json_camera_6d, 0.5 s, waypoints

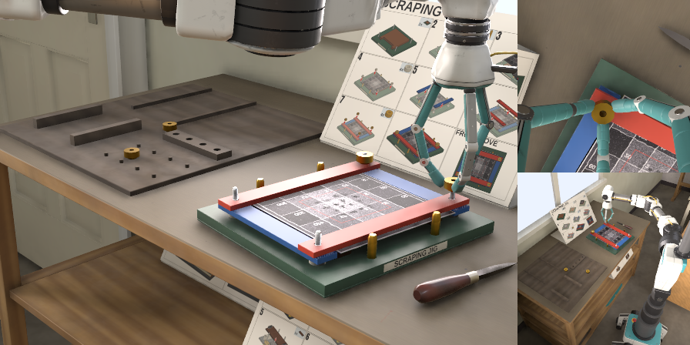R 279 12 1182, 0 93 36, -82 21 -54, 21, tips 0 -18 199, 15 8 198, -14 7 199. Base. Camera 508, 0 -93 -36
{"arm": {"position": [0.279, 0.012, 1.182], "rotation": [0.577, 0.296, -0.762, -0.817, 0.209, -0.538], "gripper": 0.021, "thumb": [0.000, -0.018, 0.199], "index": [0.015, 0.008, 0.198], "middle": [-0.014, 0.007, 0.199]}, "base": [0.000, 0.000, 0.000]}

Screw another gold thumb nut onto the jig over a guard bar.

{"arm": {"position": [0.279, 0.022, 1.185], "rotation": [0.577, 0.295, -0.762, -0.817, 0.209, -0.538], "gripper": 0.006, "thumb": [0.000, -0.005, 0.195], "index": [0.002, -0.003, 0.193], "middle": [0.000, -0.003, 0.193]}, "base": [0.000, 0.000, 0.000]}
